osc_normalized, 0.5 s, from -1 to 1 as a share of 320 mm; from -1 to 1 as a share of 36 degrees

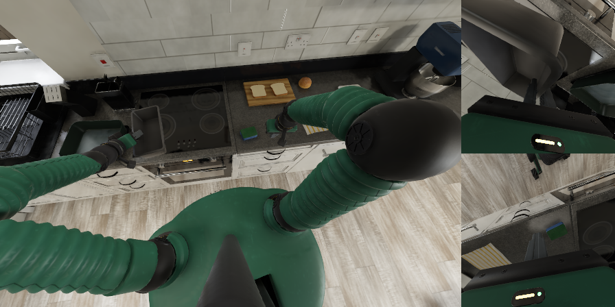R 388 -322 955, 25 -8 -97, 29 96 0, 0. L 573 271 976, 74 -23 -63, 1 94 -33, 10. Base. Camera 91 -14 1582, 39 -13 -91, -31 -95 0

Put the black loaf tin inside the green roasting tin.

[0.000, 0.000, 0.000, 0.000, 0.000, 0.000, 1.00, 0.000, 0.000, 0.000, 0.000, 0.000, 0.000, 1.00, 0.058, 0.194, 0.021]
